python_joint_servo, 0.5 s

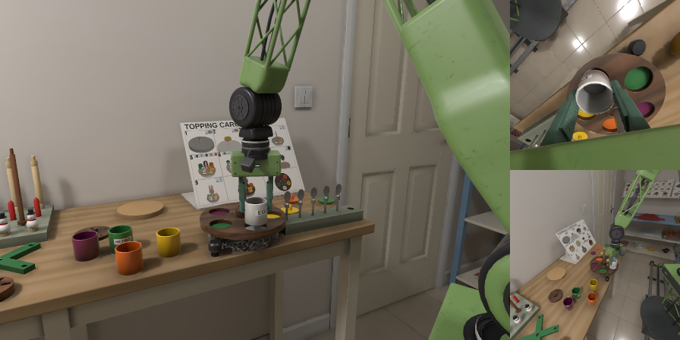R joints 9 25 134 0 21 41, 592 -81 96, 0 0 -100, 76 66 0, 52. Torso joints 611. Base. Camera 122 526 376, 60 -77 -23, -79 -61 0
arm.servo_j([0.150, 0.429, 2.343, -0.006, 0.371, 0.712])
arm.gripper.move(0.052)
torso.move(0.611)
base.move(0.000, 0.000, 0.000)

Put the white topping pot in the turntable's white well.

arm.servo_j([0.150, 0.464, 2.354, -0.006, 0.326, 0.712])
arm.gripper.move(0.066)
